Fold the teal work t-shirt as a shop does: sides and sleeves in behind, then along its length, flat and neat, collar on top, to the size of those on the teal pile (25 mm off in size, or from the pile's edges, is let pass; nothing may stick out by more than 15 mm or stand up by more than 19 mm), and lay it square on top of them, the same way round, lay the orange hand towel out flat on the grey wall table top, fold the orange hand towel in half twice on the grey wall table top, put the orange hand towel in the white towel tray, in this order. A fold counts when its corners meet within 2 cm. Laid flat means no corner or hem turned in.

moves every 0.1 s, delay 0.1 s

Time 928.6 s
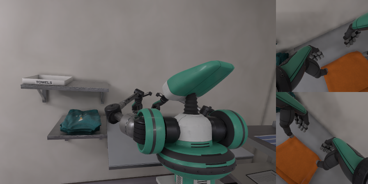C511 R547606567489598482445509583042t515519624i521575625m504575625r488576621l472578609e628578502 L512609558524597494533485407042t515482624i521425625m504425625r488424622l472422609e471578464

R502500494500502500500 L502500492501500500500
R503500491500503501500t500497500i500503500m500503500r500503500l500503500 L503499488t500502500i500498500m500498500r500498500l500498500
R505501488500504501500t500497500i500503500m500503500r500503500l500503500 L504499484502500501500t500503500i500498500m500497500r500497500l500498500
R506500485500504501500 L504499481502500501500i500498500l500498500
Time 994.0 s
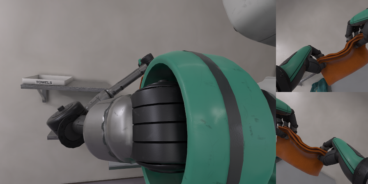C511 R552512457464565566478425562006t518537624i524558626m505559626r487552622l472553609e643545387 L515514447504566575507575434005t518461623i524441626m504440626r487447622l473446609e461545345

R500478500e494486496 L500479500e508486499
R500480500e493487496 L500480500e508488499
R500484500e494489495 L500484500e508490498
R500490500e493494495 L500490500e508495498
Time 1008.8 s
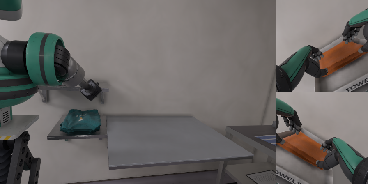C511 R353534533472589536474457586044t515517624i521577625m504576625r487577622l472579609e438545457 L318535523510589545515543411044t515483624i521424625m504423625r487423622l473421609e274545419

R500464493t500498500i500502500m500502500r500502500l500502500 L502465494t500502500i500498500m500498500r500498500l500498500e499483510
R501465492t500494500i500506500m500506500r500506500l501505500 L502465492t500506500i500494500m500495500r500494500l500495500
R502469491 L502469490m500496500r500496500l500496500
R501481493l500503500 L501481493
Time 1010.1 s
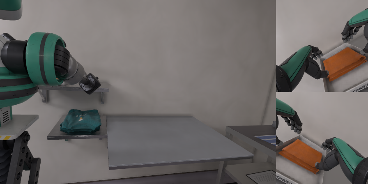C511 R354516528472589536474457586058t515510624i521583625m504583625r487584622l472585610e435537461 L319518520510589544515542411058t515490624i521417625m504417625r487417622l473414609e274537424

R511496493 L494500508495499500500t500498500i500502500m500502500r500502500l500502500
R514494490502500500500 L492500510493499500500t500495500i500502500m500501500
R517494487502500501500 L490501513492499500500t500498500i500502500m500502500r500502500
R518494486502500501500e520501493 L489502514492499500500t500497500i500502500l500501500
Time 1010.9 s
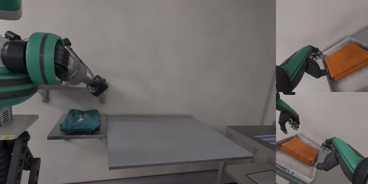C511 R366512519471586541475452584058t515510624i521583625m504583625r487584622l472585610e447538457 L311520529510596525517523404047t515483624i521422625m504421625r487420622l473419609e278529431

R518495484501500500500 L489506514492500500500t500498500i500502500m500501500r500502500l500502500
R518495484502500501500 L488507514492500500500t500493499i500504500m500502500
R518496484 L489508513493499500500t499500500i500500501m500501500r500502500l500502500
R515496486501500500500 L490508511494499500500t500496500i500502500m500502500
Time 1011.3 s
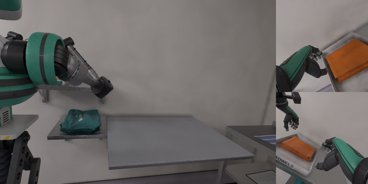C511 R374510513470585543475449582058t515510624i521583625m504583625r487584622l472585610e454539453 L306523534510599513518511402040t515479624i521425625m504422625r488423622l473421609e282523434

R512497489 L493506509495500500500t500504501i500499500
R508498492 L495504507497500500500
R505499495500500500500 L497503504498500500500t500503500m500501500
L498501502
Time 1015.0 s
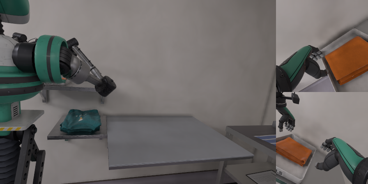C511 R375510524470585544475449582058t515510624i521583625m504583625r487584622l472585610e457539465 L305526541515599495517493402051t515486624i521420625m504420625r487420622l473418609e279522450

L504502507495501499500i500498500
L505503508495500499500t500502500i500497500m500498500r500497500l500498500
L505504508496500499500t500502500m500498500
L505504508496500499500t500502500i500498500r500498500l500499500
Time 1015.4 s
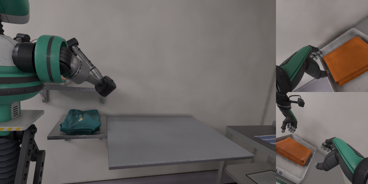C511 R375509524470585544475449582058t515510624i521583625m504583625r487584622l472585610e457539465 L306527544517598487516485402056t515488624i521418625m504418625r487417622l473415609e284517453

L504504508497500499500m500498500l500499500
L504504508i500499500l500499500
L505504508499500500500
L504505507
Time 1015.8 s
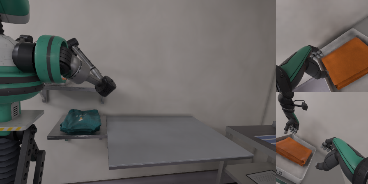C511 R375510524470585544475449582058t515510624i521583625m504583625r487584622l472585610e457539465 L308529547518597484515481403059t515490624i521416625m504416625r487416622l473413609e289513455

L505506508
L504508508
L505509509
L504511509500500500500
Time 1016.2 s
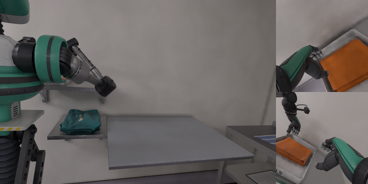C511 R375510524470585544475449582058t515510624i521583625m504583625r487584622l472585610e457539465 L310532550518597483515480403059t515490624i521416625m504416625r487416622l473413609e293511457

L504512509
L504511508
L503509506
L502505504
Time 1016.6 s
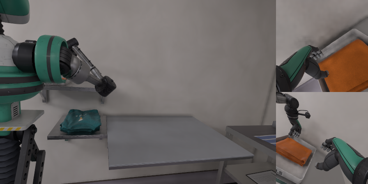C511 R375510524470585544475449582058t515510624i521583625m504583625r487584622l472585610e457539465 L311536554518597483515480403059t515490624i521416625m504416625r487416622l473413609e297509458

L501504502
hold
hold
hold
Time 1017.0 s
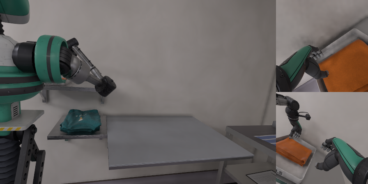C511 R375510524470585544475449582058t515510624i521583625m504583625r487584622l472585610e457539465 L312538555518597483515480403059t515490624i521416625m504416625r487416622l473413609e299508458

L500500500
hold
L500501500
L500502500
L500504500
L500505499
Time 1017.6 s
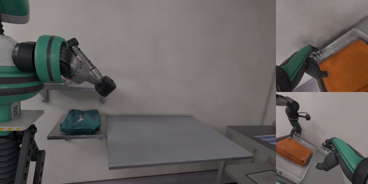C511 R375510524470585544475449582058t515510624i521583625m504583625r487584622l472585610e457539465 L312538555518597483515480403059t515490624i521416625m504416625r487416622l473413609e299509458

L500506499
L500505499
L500505499
L500506499
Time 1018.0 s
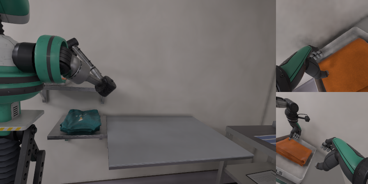C511 R375510524470585544475449582058t515510624i521583625m504583625r487584622l472585610e457539465 L312541555518597483515481403059t515490624i521416625m504416625r487416622l473413609e298511458

L500506499
L500505499
L500505498
L500506497
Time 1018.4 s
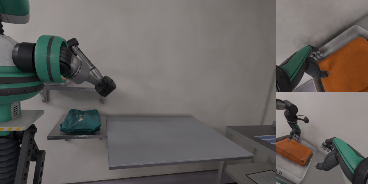C511 R375510524470585544475449582058t515510624i521583625m504583625r487584622l472585610e457539465 L312543554518597483515481403059t515490624i521416625m504416625r487416622l473413609e297513458

L500505497
L500502496
L501500495
L501499494
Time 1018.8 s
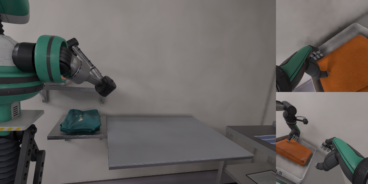C511 R375510524470585544475449582058t515510624i521583625m504583625r487584622l472585610e457539465 L312545553518597483515480403059t515490624i521416625m504416625r487416622l473413609e295516457

L501497494
L501496494
L501496494
L501497494
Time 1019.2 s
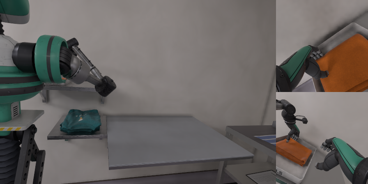C511 R375510524470585544475449582058t515510624i521583625m504583625r487584622l472585610e457539465 L313544551518597483515481403059t515490624i521416625m504416625r487416622l473413609e293518456

L501497494
L501498494
L501498494
L501498494
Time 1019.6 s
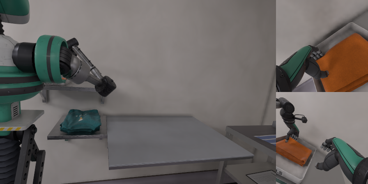C511 R375510524470585544475449582058t515510624i521583625m504583625r487584622l472585610e457539465 L313543548518597483515481403059t515490624i521416625m504416625r487416622l473413609e291520455

L501498494
L501499494
L501499493
L501499493
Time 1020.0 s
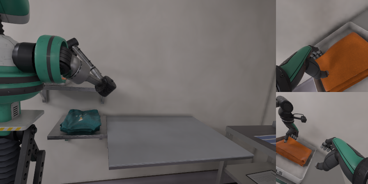C511 R375510524470585544475449582058t515510624i521583625m504583625r487584622l472585610e457539465 L314542546518597483515480403059t515490624i521416625m504416625r487416622l473413609e290522454

L501499494
L501500494
L501500494
L501500494
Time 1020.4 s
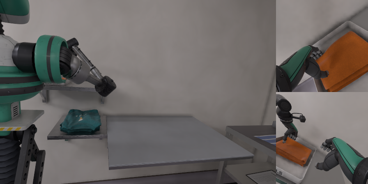C511 R375510524470585544475449582058t515510624i521583625m504583625r487584622l472585610e457539465 L314542543518597483515481403059t515490624i521416625m504416625r487416622l473413609e288524453

L501499494
L501499493
L501499494
L501500495
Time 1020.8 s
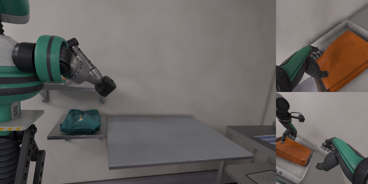C511 R375510524470585544475449582058t515510624i521583625m504583625r487584622l472585610e457539465 L315542541518597483515481403059t515490624i521416625m504416625r487416622l473413609e287526452

L501500496
L501500497
hold
hold
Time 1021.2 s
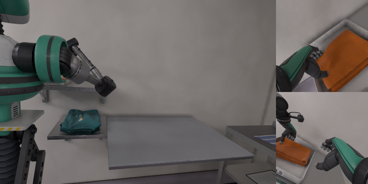C511 R375510524470585544475449582058t515510624i521583625m504583625r487584622l472585610e457539465 L315542540518597483515480403059t515490624i521416625m504416625r487416622l473413609e286528452

L500499500
L500499502
L499499504
L499500505
L499500507
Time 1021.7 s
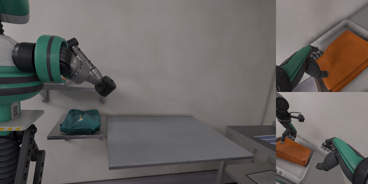C511 R375510524470585544475449582058t515510624i521583625m504583625r487584622l472585610e457539465 L315542541518597483515480403059t515490624i521416625m504416625r487416622l473413609e286527452

L499500509
L498500510
L498499511
L498499511
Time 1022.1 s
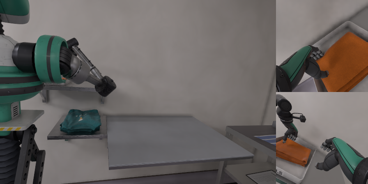C511 R375510524470585544475449582058t515510624i521583625m504583625r487584622l472585610e457539465 L314542544518597483515480403059t515490624i521416625m504416625r487416622l473413609e288524453

L498499511
L498499511
L498499511
L498498510
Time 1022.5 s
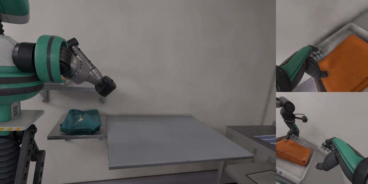C511 R375510524470585544475449582058t515510624i521583625m504583625r487584622l472585610e457539465 L313542549518597483515480403059t515490624i521416625m504416625r487416622l473413609e292520455

L498497509
L498495507
L499493505500501500500
L500492503
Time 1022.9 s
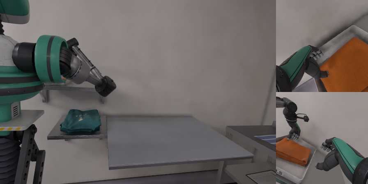C511 R375510524470585544475449582058t515510624i521583625m504583625r487584622l472585610e457539465 L312541552518597483515480403059t515490624i521416625m504416625r487416622l473413609e295515457

L500491503
L500493502
L499495501
hold
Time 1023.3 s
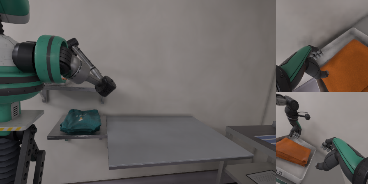C511 R375510524470585544475449582058t515510624i521583625m504583625r487584622l472585610e457539465 L312538554518597483514480403059t515490624i521416625m504416625r487416622l473413609e297511458

hold
hold
L500494499
L500488497
L499480493
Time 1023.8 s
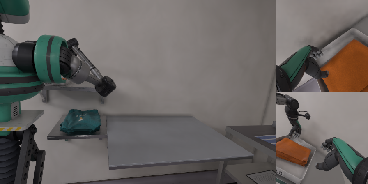C511 R375510524470585544475449582058t515510624i521583625m504583625r487584622l472585610e457539465 L312536553518597483514480403059t515490624i521416625m504416625r487416622l473413609e297510458

L496477490501500500500
L494479486503499500500
L493485481504499501500e473518492
L491491476507499502500
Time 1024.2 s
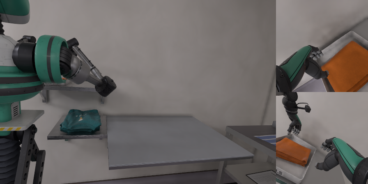C511 R375510524470585544475449582058t515510624i521583625m504583625r487584622l472585610e457539465 L311528549518597486515483403059t515490624i521416625m504416625r487416622l473413609e293511457

L490493473509499502500
L489495471511498502500
L490496472511498503500
L492498477509499503500
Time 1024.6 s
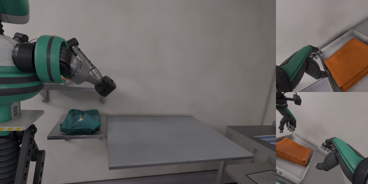C511 R375510524470585544475449582058t515510624i521583625m504583625r487584622l472585610e457539465 L307526539514599500518497402059t515490624i521416625m504416625r487416622l473413609e280523450

L495499485506500502500
L498500493
hold
L500500500
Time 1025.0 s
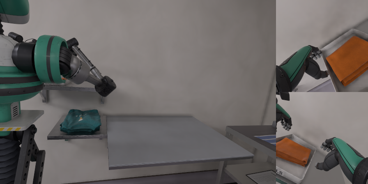C511 R375509524470585544475449582058t515510624i521583625m504583625r487584622l472585610e457539465 L305525533511599507518505402059t515490624i521416625m504416625r487416622l473413609e273529445

L500500500500500500500
hold
hold
L501500500
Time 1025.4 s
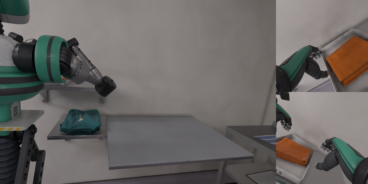C511 R375510524470585544475449582058t515510624i521583625m504583625r487584622l472585610e457539465 L305525533511599507518505402059t515490624i521416625m504416625r487416622l473413609e273529445

L503501500501500500500
L506502500503499501500
L507503500505499501500
L509505501506499501500
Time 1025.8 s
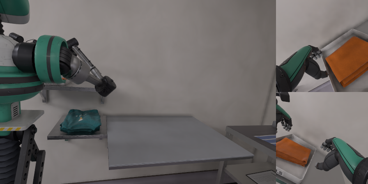C511 R375510524470585544475449582058t515510624i521583625m504583625r487584622l472585610e456539465 L307526534510599510519508402059t515490624i521416625m504416625r487416622l473413609e273530444

L510507501506499502500
L511510500506500502500
L510511500505500502500
L508512500505499501500
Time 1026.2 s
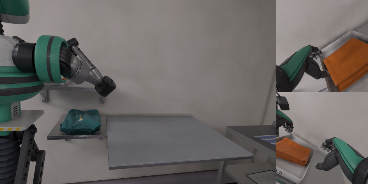C511 R375510524470585544475449582058t515510624i521583625m504583625r487584622l472585610e457539465 L310529534507598518519517403059t515490624i521416625m504416625r487416622l473413609e273533443

L506513500504499501500
L505514499
L503515498501500500500
L502516498501500500500
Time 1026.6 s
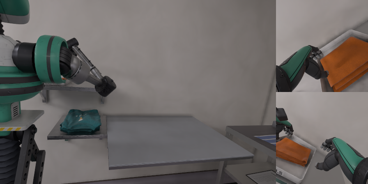C511 R375510524470585544475449582058t515510624i521583625m504583625r487584622l472585610e456539465 L313535534506597522520521404059t515490624i521416625m504416625r487416622l473413609e273538441

L501517498
L500516499
L500514499
L500510499
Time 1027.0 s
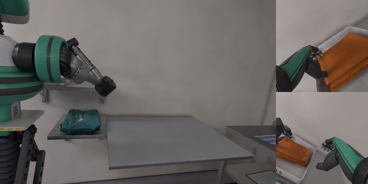C511 R375510524470585544475449582058t515510624i521583625m504583625r487584622l472585610e457539465 L313541534506597523520522404059t515490624i521416625m504416625r487416622l473413609e273541438

L500506499
L500502499
Lt501501500
hold
hold
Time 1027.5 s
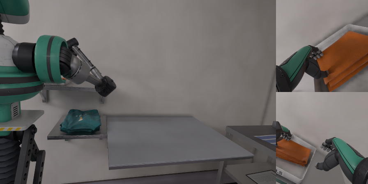C511 R375510524470585544475449582058t515510624i521583625m504583625r487584622l472585610e457539465 L313544534506597523520522404059t515490624i521416625m504416625r487416622l473413609e272543437

Lt500502500
L501500499
L501500498
L501500497
L500500496
L500500496
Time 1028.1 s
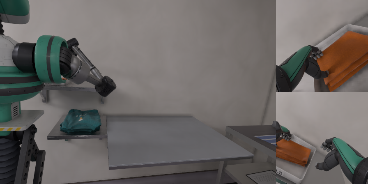C511 R375510524470585544475449582058t515510624i521583625m504583625r487584622l472585610e457539465 L314544533506597523520522404060t515490624i521416625m504416625r487416622l473413609e272543437

L501500496
L501500497500501500500t500502501e497498499
L501500498
hold
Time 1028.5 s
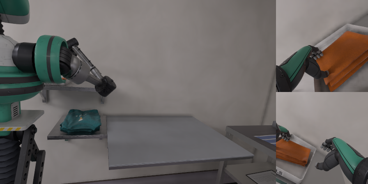C511 R375509524470585544475449582058t515510624i521583625m504583625r487584622l472585610e457539465 L314544531506597523519522404060t515491625i521416625m504416625r487416622l473413609e272543436

L500500499
hold
Lt500502499
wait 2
L500498500499500500500t499500500i500501500m500501500r500502500l500502500
L500496500498499499500t500499500m500500501
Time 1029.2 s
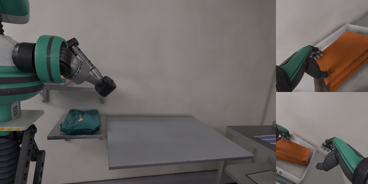C511 R375510524470585544475449582058t515510624i521583625m504583625r487584622l472585610e457539465 L314544531506597523519522404061t515491624i521416625m504416625r487416622l473413609e271543436

L500491500496499499500t500495500i500503500m500501500r500505500l500505500
L501489499495498498500t500498500i500502500m500502500r500502500l500501500
L502489497493497498500t500496500i500502500r500504500l500504500
L503493495490497497500t500489499i500506499m500504499r500504500l500504500
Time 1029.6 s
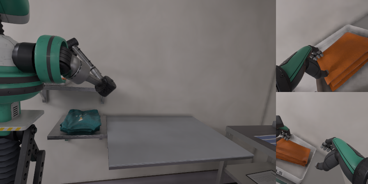C511 R375510524470585544475449582058t515510624i521583625m504583625r487584622l472585610e457539465 L314541531508598517521515404056t515488624i521418625m504417625r487419622l473417609e272541439

L507494492489496497500t500496500i500505500m500505500r500503500l500504500
L509496489488496496500t500496500i500505500m500505500r500504500l500504500
L511497486489495496500t500498500i500504500m500504500r500504500l500503500
L510499485489495497500t500497500i500505500m500505500r500505500l500504500
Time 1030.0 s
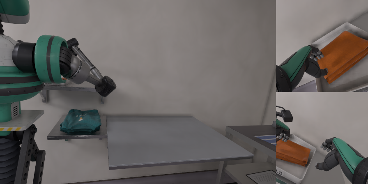C511 R375510524470585544475449582058t515510624i521583625m504583625r487584622l472585610e457539465 L317539527512599503527499404044t515482624i521424625m504422625r487424622l473422609e276537443

L508501485490496497500t500497500i500504500m500505500
L505503486490497497500t500497500i500504500m500505500r500503500l500503500
L503507487492498497500t500497500i500501500m500501500
L502509490494498498500t500489498i500505499m500502499
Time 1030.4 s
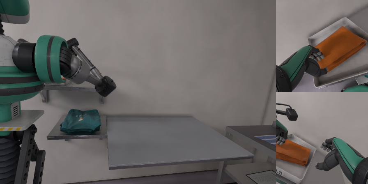C511 R375509524470585544475449582058t515510624i521583625m504583625r487584622l472585610e457539465 L320539521517598490532485407035t515478624i521429625m504428625r488428622l473426609e279537445

L501509493t499500500i500499500m500500501
L501505496498499499500t500494499i500503500m500503500
L500503498t500504501i500498501m500501501
L500501499t500503501m500501500
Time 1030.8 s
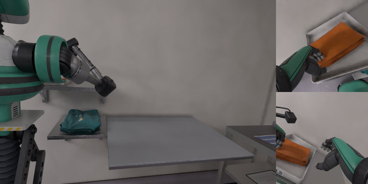C511 R375510524470585544475449582058t515510624i521583625m504583625r487584622l472585610e457539465 L321542518519597486534480408028t515473623i521431625m504429625r488429622l473427609e279539444

hold
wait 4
L500500499
L500501499
L500502499500500501500
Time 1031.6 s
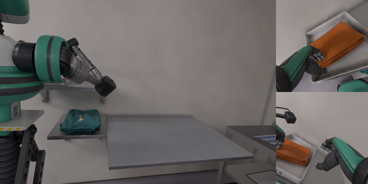C511 R375510524470585544475449582058t515510624i521583625m504583625r487584622l472585610e457539465 L321543518520597486534480408032t515477625i521429626m504430626r488429622l473427609e279539444

L500503499
L500503499
L500503499
L500503500
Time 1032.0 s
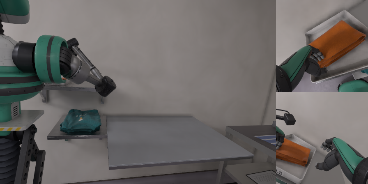C511 R375510524470585544475449582058t515510624i521583625m504583625r487584622l472585610e457539465 L321544517519597486534480408032t515477625i521429626m504430626r488429622l473427609e279539444

L500503500
L500504500
L500504499m500499500
L500504499
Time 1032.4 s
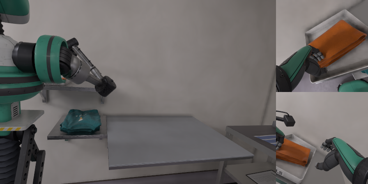C511 R375509524470585544475449582058t515510624i521583625m504583625r487584622l472585610e457539465 L321545517519597486534481408032t515477625i521429626m504430625r488429622l473427609e279540443

L500504500
L500500500500500500500
hold
Lr500499500
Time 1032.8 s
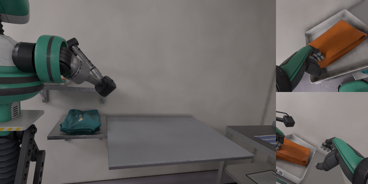C511 R375509524470585544475449582058t515510624i521583625m504583625r487584622l472585610e457539465 L321545517518597487534481408032t515477625i521430625m504430625r488429622l473427609e279540443

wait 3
R501500500 L500499499m499498501
R502500500 L500498499
R505500500 L500495500
R508499500 L501492500
